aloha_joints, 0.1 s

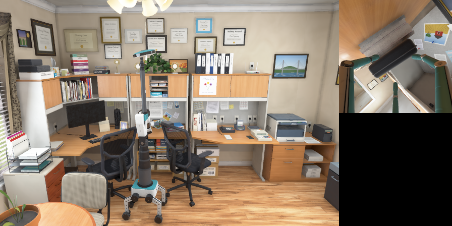R joints 3 33 59 52 -72 -79 72, -48 -936 139, -82 -56 -8, 18 -38 91, 110, tips 0 -61 199, 54 31 200, -54 31 199. Torso joints 375. Base. Camera -679 2441 1145, 14 -96 -24, -99 -15 0
[0.059, 0.582, 1.036, 0.908, -1.263, -1.382, 1.264, 0.63, 0.000, -0.061, 0.199, 0.054, 0.031, 0.200, -0.054, 0.031, 0.199, 0.375, 0.000, 0.000, 0.000]

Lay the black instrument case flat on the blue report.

[0.045, 0.560, 1.057, 0.993, -1.213, -1.370, 0.938, 0.63, 0.000, -0.062, 0.199, 0.053, 0.031, 0.200, -0.054, 0.031, 0.200, 0.375, 0.000, 0.000, 0.000]
